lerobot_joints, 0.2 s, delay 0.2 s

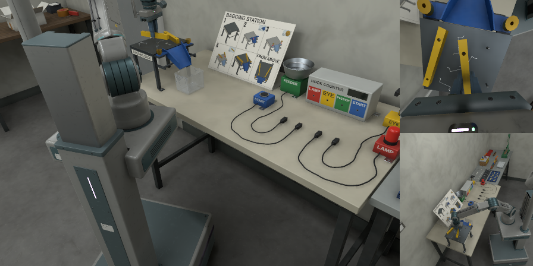R joints -40 38 -38 83 25 66 -79, 611 156 233, 1 1 -100, -98 22 -1, 15. Torso joints 508. Base. Camera -703 -568 684, 76 31 -58, 33 -94 -7
{"j1.pos": -40.2, "j2.pos": 37.8, "j3.pos": -38.0, "j4.pos": 83.3, "j5.pos": 24.5, "j6.pos": 66.4, "j7.pos": -78.8, "grip.pos": 14, "t1.pos": 508.1, "forward.pos": 0.0, "left.pos": 0.0, "turn_left.pos": 0.0}

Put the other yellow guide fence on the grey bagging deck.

{"j1.pos": -45.5, "j2.pos": 32.1, "j3.pos": -38.3, "j4.pos": 93.6, "j5.pos": 22.1, "j6.pos": 61.9, "j7.pos": -76.3, "grip.pos": 0, "t1.pos": 508.1, "forward.pos": 0.0, "left.pos": 0.0, "turn_left.pos": 0.0}
